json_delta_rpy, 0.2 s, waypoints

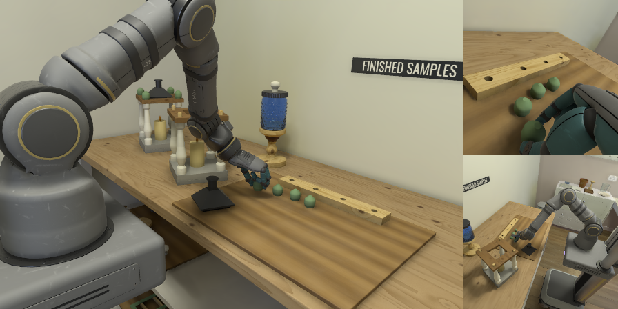R 555 92 861, 40 15 -91, 34 -94 0, 12, tips 13 22 104, 13 57 105, 5 37 57. Base. Camera -38 -480 1199, 63 72 -30, 76 -65 2

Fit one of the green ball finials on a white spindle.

{"arm": {"position": {"x": -0.4, "y": -0.3, "z": 23.6}, "rotation": {"roll": -0.3, "pitch": 0.3, "yaw": 0.5}, "grip": 0.00, "thumb": {"thumb_x": 0.6, "thumb_y": 9.5, "thumb_z": -2.3}, "index": {"index_x": 1.2, "index_y": -9.0, "index_z": -2.5}, "middle": {"middle_x": 0.0, "middle_y": 0.0, "middle_z": -3.8}}, "base": {"forward": 0.0, "left": 0.1, "turn_left": 0.0}}
